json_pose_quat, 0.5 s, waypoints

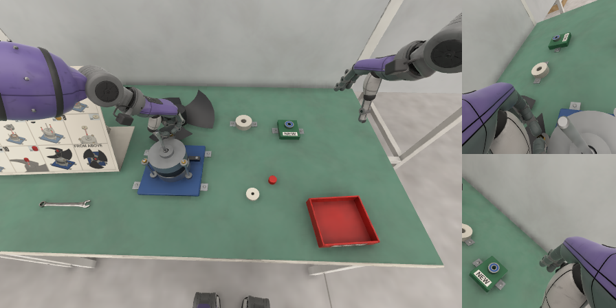R 527 -266 208, 0 0 -100, 97 23 0, 96, tips 15 -12 123, 21 106 124, 4 106 125, -13 107 122. L 481 211 92, -8 1 -100, -71 70 6, 0, tips 18 -35 106, 19 -55 108, 7 -45 63, -10 -43 56. Base. Head 4 55. Camera 114 5 537, 57 4 -82, 8 -100 0
{"right": {"position": [0.527, -0.266, 0.208], "rotation": [0.001, -0.622, -0.783, -0.001], "gripper": 0.096, "thumb": [0.015, -0.012, 0.123], "index": [0.021, 0.106, 0.124], "middle": [0.004, 0.106, 0.125], "ring": [-0.013, 0.107, 0.122]}, "left": {"position": [0.481, 0.211, 0.092], "rotation": [0.033, 0.387, -0.921, -0.018], "gripper": 0.000, "thumb": [0.018, -0.035, 0.106], "index": [0.019, -0.055, 0.108], "middle": [0.007, -0.045, 0.063], "ring": [-0.010, -0.043, 0.056]}, "base": [0.000, 0.000, 0.000], "head": [0.075, 0.961]}

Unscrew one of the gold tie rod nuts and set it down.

{"right": {"position": [0.528, -0.265, 0.209], "rotation": [-0.004, -0.624, -0.781, 0.000]}, "left": {"position": [0.478, 0.213, 0.091], "rotation": [0.038, 0.654, -0.756, -0.006], "thumb": [0.018, -0.041, 0.103], "index": [0.020, -0.048, 0.104]}}
